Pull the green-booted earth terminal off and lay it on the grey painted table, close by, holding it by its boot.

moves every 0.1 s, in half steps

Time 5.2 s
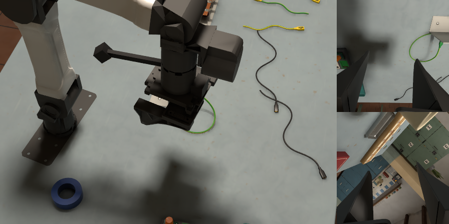C553 R429710261588538472546444569075 L492704406501600502543498590075

L500500500500500500492
L506496514499502502500
L516490538496504505489
L531488565496502505500
L548490587494500505488
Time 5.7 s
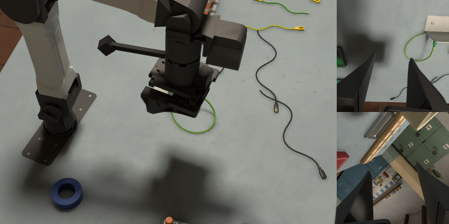C553 R429710261588538472546444569075 L495703412501600502541498591046

L557502596495496503500
L561518597493494502492
L559538592493492502500
L558556581494488498500
L547568561494488498500
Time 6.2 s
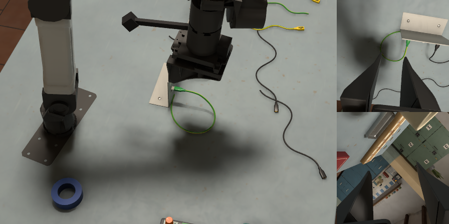C553 R429710261588538472546444569075 L502706429497600501533500594036

L528570539494486498500
L511564520493490502500
L500550506
L502534499493496502500
hold
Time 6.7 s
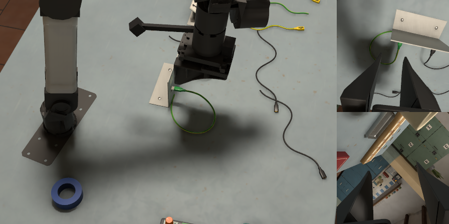C553 R429710261588538472546444569075 L504714435497600500527500596036

hold
L505526506499500502500
L507538519506502502500
L507554527510502503500
L506568531511502505500
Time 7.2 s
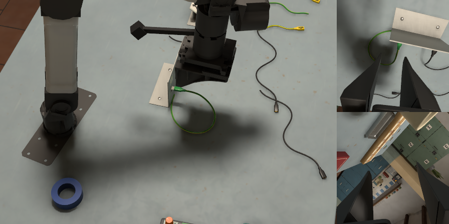C553 R429710261588538472546444569075 L505717436498600501527500596036

L503570532513502506500
L500568529513502506500
L500560523511502505500
L497552516511500505500
L497546512
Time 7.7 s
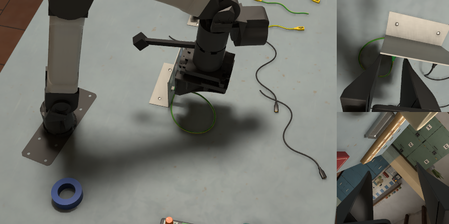C553 R429710261588538472546444569075 L504726438494600505527497596036

L494540507508498507500
L494534507
hold
hold
hold
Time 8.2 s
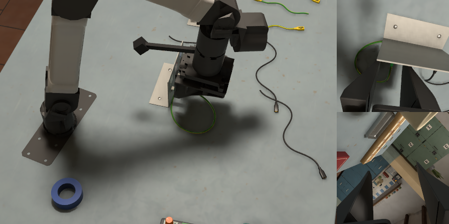C553 R429710261588538472546444569075 L504729438493600506527496596036

L497516503505498504464
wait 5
L528506498499500489500
L559496490495502474500
L587490486495504461500
L613484483492504450500
L637478481493506440500
L658472479492506429500
L677468479490506420500
L695462475490508412500
L708456473490508405500
L720450473489510401500
L729446473488510397500
L735442473487510394500
L738440471488510392500
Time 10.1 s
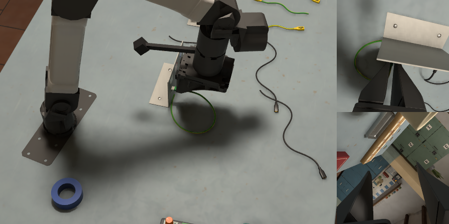C553 R429710261588538472546444569075 L505729437495600505527496596008

L738440471
L738440471488510392500
L737440473
hold
L598454487495506453500
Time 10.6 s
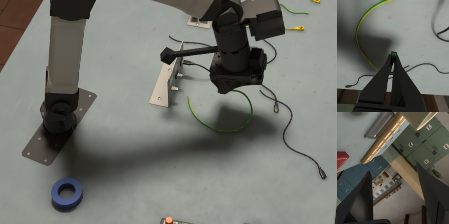C553 R429710261588538472546444569075 L530725435531595501527490596008

hold
hold
hold
hold
L504484501500502500500
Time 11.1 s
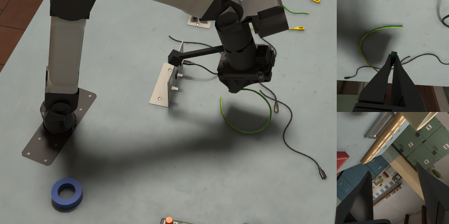C553 R429710261588538472546444569075 L533725435536593501527488596008

L484498512504500516500
L466508523506500529500
L453520532507500540500
L448534535508500544500
L447538539508498544500
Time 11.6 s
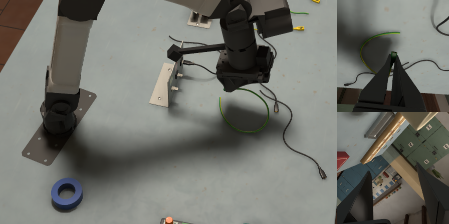C553 R429710261588538472546444569075 L529727437524597502528491596008

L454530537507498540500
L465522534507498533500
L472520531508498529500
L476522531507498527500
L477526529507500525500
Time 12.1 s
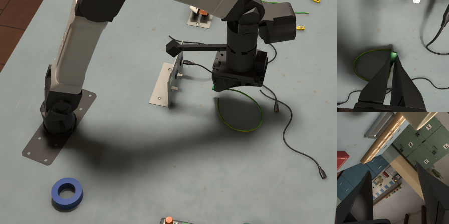C553 R429710261588538472546444569075 L524731441509599504528493596008

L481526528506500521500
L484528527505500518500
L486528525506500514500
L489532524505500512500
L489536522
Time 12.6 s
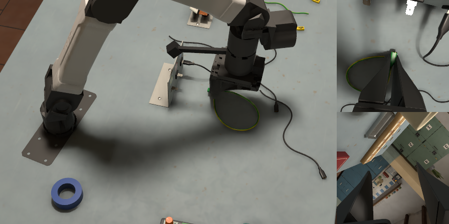C553 R429710261588538472546444569075 L522736444500600505527495596008

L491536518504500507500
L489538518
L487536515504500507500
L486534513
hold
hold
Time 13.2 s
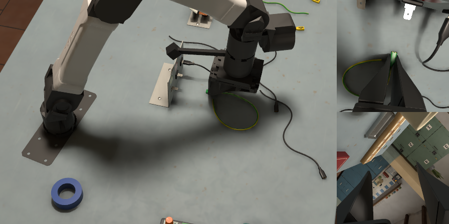C553 R429710261588538472546444569075 L521738444499600506527495596008

L488528513504502507518
hold
hold
hold
L489522509502500507500
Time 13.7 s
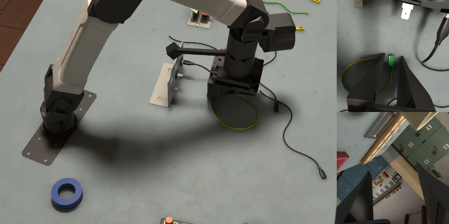C553 R429710261588538472546444569075 L521738445499600506527494596026

L489502509502500501500
L491478510504502495500
L493446510507502483500
L495416511509504469500
L501394511511504455500
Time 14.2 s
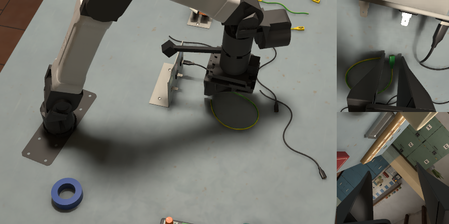C553 R429710261588538472546444569075 L520733445504600507527492596026

L509386513514504446500
L513396512515504442500
L513412514514504444500
L511424512514504446500
L513430512514504446500
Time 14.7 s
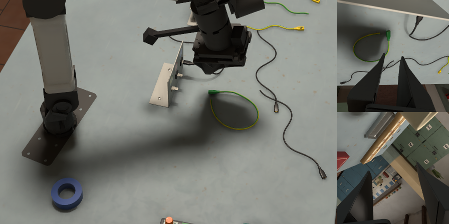C553 R429710261588538472546444569075 L520717445532594512525480595026

L515434513513504448500
L517442513513502454500
L517456513510502465500
hold
hold
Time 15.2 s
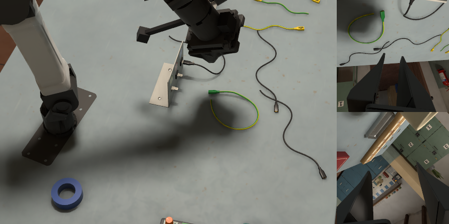C553 R429710261588538472546444569075 L522707445554583515521470593026

L506494508505500491500
hold
hold
hold
hold
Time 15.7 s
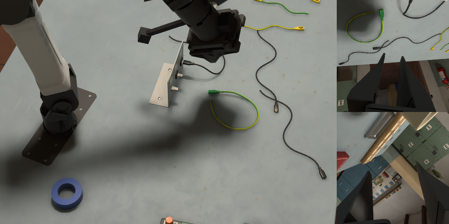C553 R429710261588538472546444569075 L522708445554582515520469593026

hold
hold
hold
hold
hold
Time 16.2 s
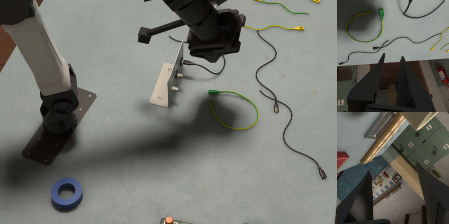C553 R429710261588538472546444569075 L522708445554582516520469593026

done
